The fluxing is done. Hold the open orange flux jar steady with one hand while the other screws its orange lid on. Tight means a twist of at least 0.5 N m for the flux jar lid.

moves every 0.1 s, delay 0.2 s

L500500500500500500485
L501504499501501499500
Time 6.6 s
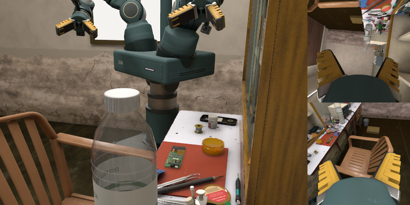C518 R431521511501547412401491494087e405450619 L526510431456551426586501449087e554417517

L503510498503503496500
L506520495506505493500
L508528493509507490500
L509534492511508488500
L509534492512509487500
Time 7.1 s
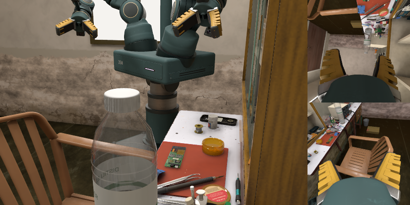C518 R431521511501547412401491494087e405450619 L527515430456558431584498445073e555418513

L509534493512509487500
L509534493511509487500
L508536493511509487500
L507535493511509487500
L507535494511509487500
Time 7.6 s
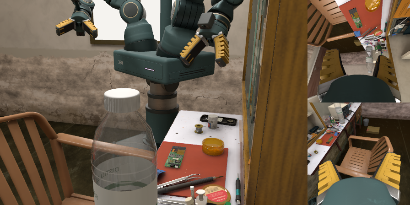C518 R431521511501547412401491494087e405450619 L532533426462579452572493431073e555423497

L508535494511509486500
L508534495511509487500
L507535495512509487500
L507536495512509487500
L507536494512509486500
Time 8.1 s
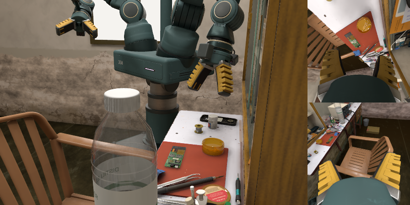C518 R431521511501547412401491494087e405450619 L536551423476594474559493419073e550432481

L507533495511509487500
L506530496509508489500
L505524497507506491500
L504518497506505493500
L502510498504503496500
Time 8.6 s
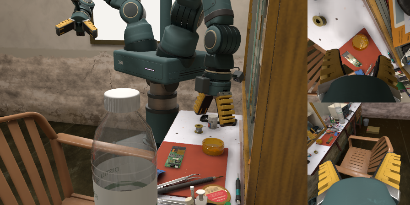C518 R431521511501547412401491494087e405450619 L539568420495600495545498410073e532445465

L501505500
hold
hold
hold
L500502500
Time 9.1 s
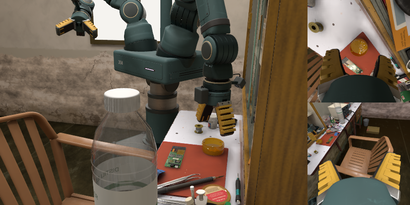C518 R431521511501547412401491494087e405450619 L540572420500600500541500409073e527451461

L500506500
L500512500
L500517500
L500519500
L500520500
L500516500
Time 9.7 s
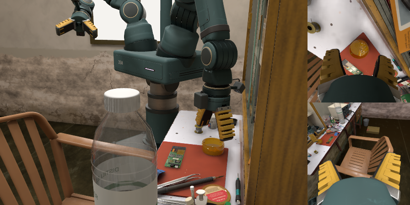C518 R431521511501547412401491494087e405450619 L540577420500600500541500409073e527454459

L500513500
L500508500
R501500499500500500488 L500505500500500500460
R504501496 L500502500499500500460
R508502492499500500500 L500500500499500500460
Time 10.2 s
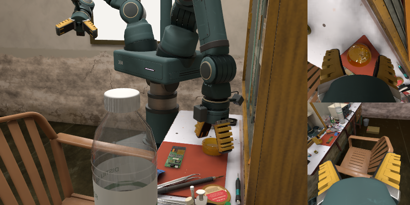C518 R431521511501547412401491494087e405450619 L540585420500600500541500409073e528460455

R515505485497500499500
R524508478496499499500 L500500500501500500460
R533511473495499499500 L500501500501500500490
R540512470495500499500 L500501500500500500490
R542514470494500498500 L500502500500500500490
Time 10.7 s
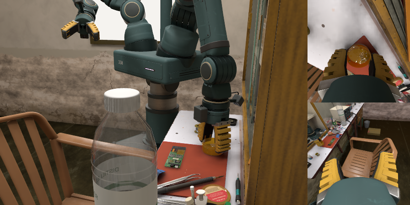C518 R438523505502544410401492494076e400455609 L540585420500600500541500409050e528460455

R543515470494500498500 L500502500500500500490
R542516471494500499500
R542516471494500499500e509536436 L499501500
R542516471494499499500 L499497500
R542517470494499498500 L499492500
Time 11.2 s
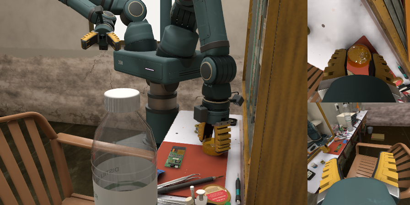C518 R459530490503534406400494494076e395474577 L540585420500600499541500409050e528460455

R542517471494499498500 L499485499500503500500
R542518471494500498500 L498479499500507500500
R541517470494500499500 L497477498500513500500
R540518469494499499500 L495477497501517500500
R539518468494499499500e535528463 L494478496501519499500
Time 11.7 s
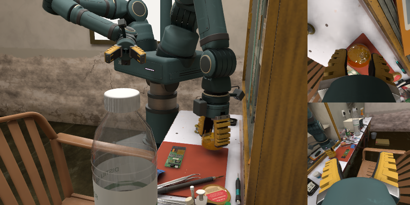C518 R481539474505524403400496494076e405493549 L540579419500600499537499407050e527456457

R538518467494500498500e537527467 L491478495500519499500
R537517465494500498500e537525471 L490479495500519500500
R534517463494499498500 L489480494500519500500
R532517460494499498500 L487481493500519500500
R529517458494499498500 L486483492500519500500
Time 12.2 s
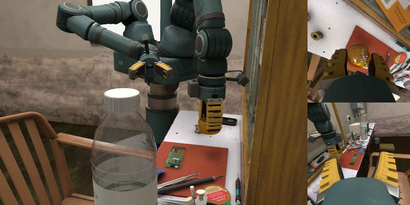C518 R501548457506513401400498494076e424509530 L536568417500600500506500400050e527448463

R526515456495499499500 L485484492500519500500
R522514455495499499500e541514484 L484484492500519500500
R515512459496500499500e538502486 L484486492500519500500
R510509464497500499500e534498488 L484487491500519500500
R506505472 L484489491501517500500
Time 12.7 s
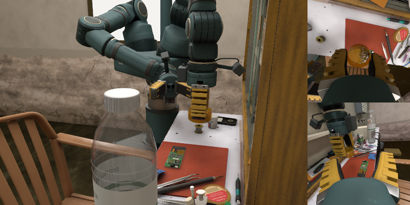C518 R516557436508503400400499492076e444520520 L529559414500600499471500404050e526444467

R502503482 L485490492501515500500
R499500491 L488493494500512500500
L492495496500508500500
L497498498500504500500
hold
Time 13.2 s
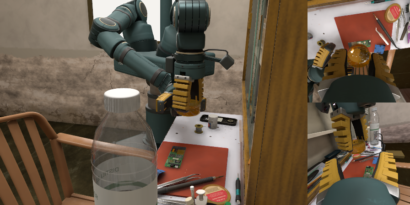C518 R519560424508500400400500492076e455521517 L521553409500600500445500417050e525443468

L500500500
hold
R500500499
R500500497e503497499
R501500493e508494497
R501499486e513492496
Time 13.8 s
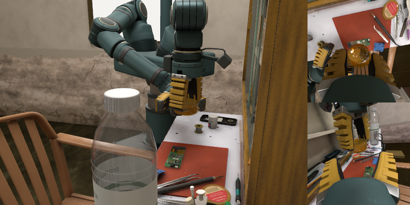C518 R519560423507501400400500493076e455521517 L520552409500600500442500419050e525443468

R502500481e517496496
R501499477499500500500e520500496
R502500477e519504498
R502500480
R501500485
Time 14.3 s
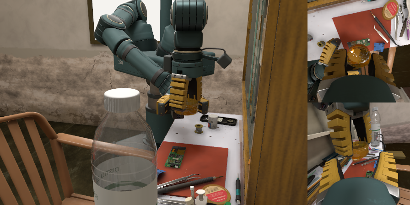C518 R520560416508500400400500492076e462519515 L520552409500600500442500419050e525443467

R501500491
R500500494
hold
hold
hold
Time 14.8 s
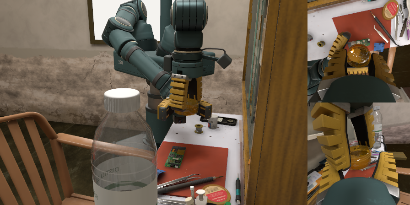C518 R520560408508499400400500492076e469521515 L520552409500600500442500419050e525443467

R500499500500500500460
R500500500500500500460
R500500500500500500460
hold
hold
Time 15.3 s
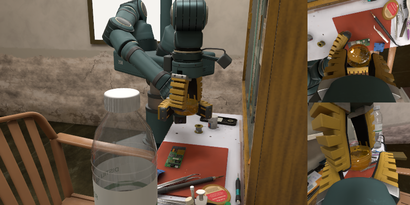C518 R520560408508500400400500492076e469521515 L520552409500600500442500419050e525443467

R500500500500500500460
R500500500500500500490
R500500500500499500490
R500500500500499500490
hold
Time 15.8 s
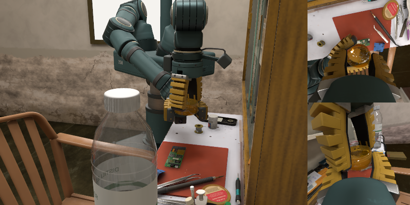C518 R520560408507500400400500493054e469521515 L520552409500600500443500418050e525443467

L500500500500502500500
hold
hold
hold
hold
